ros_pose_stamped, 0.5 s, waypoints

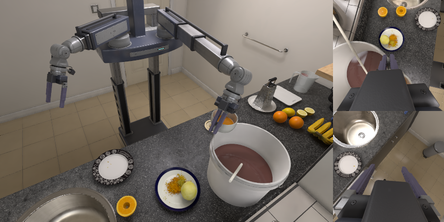R 350 -614 301, 29 -42 -86, -83 -56 0, 80. L 857 -67 301, 14 -49 -86, -96 -29 0, 9. Camera 1210 -509 870, -64 39 -66, 50 87 2
right_pose: {position: {x: 0.3497, y: -0.6140, z: 0.3014}, orientation: {x: 0.852, y: -0.451, z: 0.234, w: 0.124}}
right_gripper: {position: 0.0800}
left_pose: {position: {x: 0.8568, y: -0.0670, z: 0.3008}, orientation: {x: 0.774, y: -0.576, z: 0.209, w: 0.158}}
left_gripper: {position: 0.0088}

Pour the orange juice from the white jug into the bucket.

right_pose: {position: {x: 0.3497, y: -0.6139, z: 0.3013}, orientation: {x: 0.852, y: -0.451, z: 0.234, w: 0.124}}
left_pose: {position: {x: 0.9755, y: -0.0642, z: 0.3275}, orientation: {x: 0.816, y: -0.461, z: 0.306, w: 0.169}}
left_gripper: {position: 0.0000}
